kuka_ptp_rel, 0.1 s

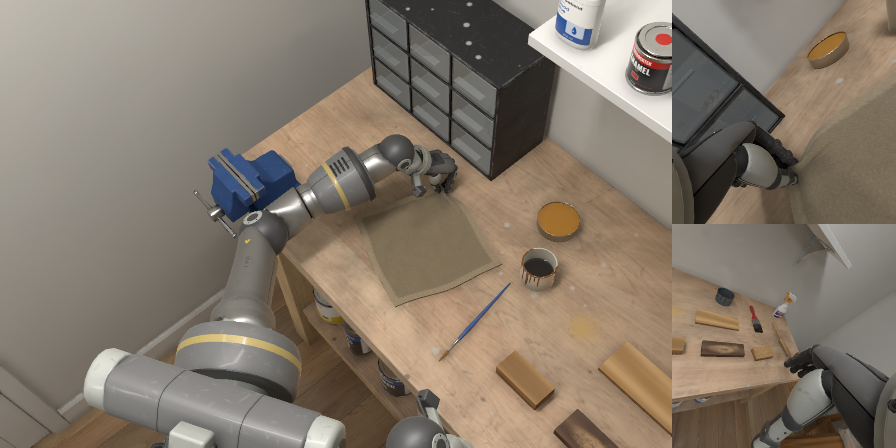R joints 132 22 -76 109 -99 103 -95, 535 18 338, 0 0 -100, 100 0 0, 81, tips 13 -10 103, 18 89 104, 3 90 105, -11 90 102, -24 88 86. L joints -7 63 43 75 62 -60 0, 440 728 15, 1 1 -100, -84 -54 -1, 3, tips 12 -30 106, 21 -44 106, 6 -46 106, -9 -34 56, -18 -33 50. Torso joints 201. Camera 475 -273 1444, -15 53 -84, 99 11 -11

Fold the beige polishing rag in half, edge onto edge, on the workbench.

R: PTP_REL {A1 -0.01, A2 0.07, A3 0.03, A4 0.08, A5 0.02, A6 0.00, A7 0.02}
L: PTP_REL {A1 -0.74, A2 0.73, A3 0.28, A4 2.19, A5 -2.01, A6 -1.49, A7 2.22}
L: GRIP(0.0)
L: SET_thumb({thumb_x 0.0, thumb_y -8.0, thumb_z -1.5})
L: SET_index({index_x -0.9, index_y -0.5, index_z 0.0})
L: SET_ring({ring_x 0.0, ring_y 0.0, ring_z -1.0})
